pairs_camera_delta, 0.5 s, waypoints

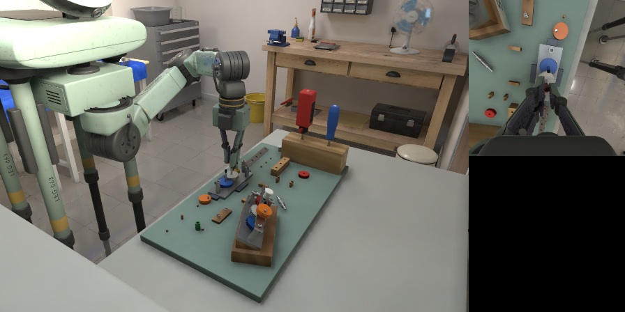R -9 4 905, -1 88 47, -92 -19 34, 8. Base. Camera 1384, 1 -88 -47

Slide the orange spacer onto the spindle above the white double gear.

position x=+0 y=+4 z=+2 grip=-8 | base forward=+0 left=+0 turn_left=+0.0
